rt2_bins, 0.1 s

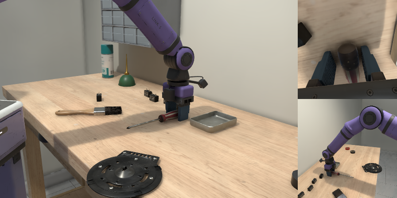R 819 386 12, 1 1 -100, 71 -70 0, 47. Camera 836 -495 331, -12 95 -29, 99 13 1

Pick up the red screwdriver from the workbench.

0 128 128 129 128 128 128 236
